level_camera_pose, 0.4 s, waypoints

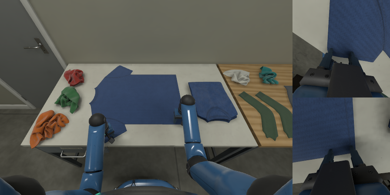R 223 788 414, 0 100 0, 100 0 -1, 53. L -236 788 298, 0 100 0, 85 0 53, 52. Base. Head 0 52. Camera 1624, 0 79 62, 100 0 0
R556697353500600500600500499053 L441697325500600500585500553052 B500500500 E500500

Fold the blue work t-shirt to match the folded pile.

R556697353500600500600500499052
